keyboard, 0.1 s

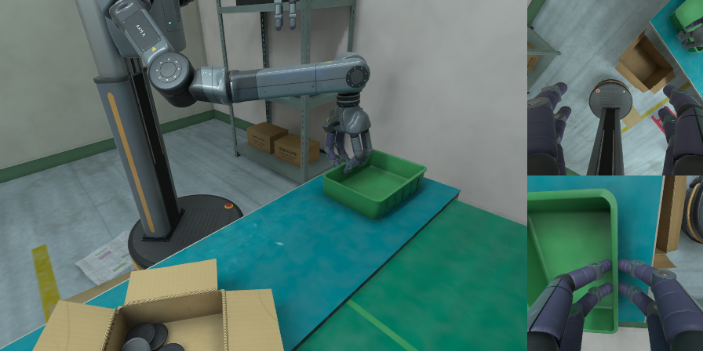R 219 417 758, 6 100 -5, -64 8 77, 5, tips 22 -13 175, 22 11 175, -22 11 175, -22 -13 176. L 72 58 1113, 0 100 0, -9 0 -100, 151, tips 22 88 176, 22 -88 176, -22 -88 176, -22 88 176. Camera 467, -3 50 87, 100 6 0

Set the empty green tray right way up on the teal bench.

R> r5 z34 thumb 0 -8 0 index 0 9 0 middle 0 9 0 ring 0 -8 0
